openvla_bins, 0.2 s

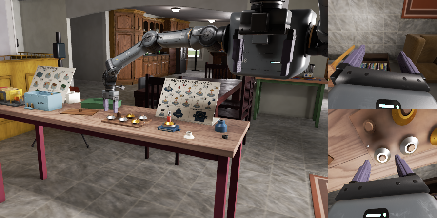R -326 6 1664, -2 97 24, 82 15 -55, 69. L 215 -91 604, -2 97 24, 82 16 -55, 94. Base. Camera 487, 2 -97 -24

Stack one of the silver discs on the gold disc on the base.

127 143 132 128 128 128 189 128 128 128 128 128 128 255 128 128 128
